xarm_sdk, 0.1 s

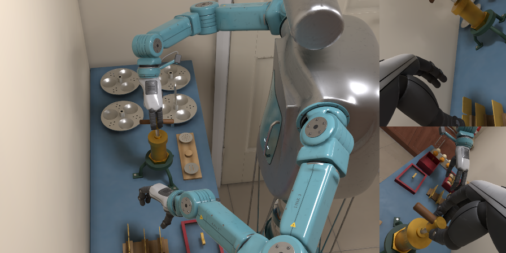R 448 -42 240, 0 0 -100, -5 100 0, 15, tips 15 31 124, 24 61 126, 6 60 125. L 444 218 152, 31 -2 -95, -61 76 -22, 69, tips 15 -5 125, 24 -89 125, 6 -89 125. Base. Camera 344 1093 1386, 0 -70 -72, -100 0 0
right.set_servo_cartesian([448.1, -41.9, 239.9, -179.9, 0.1, -176.9])
right.set_gripper_position(131)
right.move_thumb(15.1, 30.8, 123.9)
right.move_index(24.1, 61.0, 125.5)
right.move_middle(6.4, 60.3, 125.1)
left.set_servo_cartesian([444.5, 218.2, 152.4, -167.2, 13.3, -138.4])
left.set_gripper_position(612)
left.move_thumb(15.1, -4.6, 124.6)
left.move_index(24.1, -88.5, 125.2)
left.move_middle(6.2, -88.9, 125.5)
base.move(0.0, 0.0, 0.0)

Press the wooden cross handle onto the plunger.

right.set_servo_cartesian([448.1, -42.1, 240.1, -179.9, 0.1, -176.9])
right.set_gripper_position(4)
right.move_thumb(18.4, 61.4, 111.0)
right.move_index(21.4, 44.4, 118.7)
right.move_middle(5.5, 46.1, 118.1)
left.set_servo_cartesian([444.4, 218.4, 152.4, -167.2, 13.3, -138.4])
left.set_gripper_position(610)
left.move_thumb(15.6, -5.1, 124.6)
left.move_index(24.1, -89.3, 125.2)
left.move_middle(6.3, -89.1, 125.5)
base.move(0.1, 0.0, 0.0)
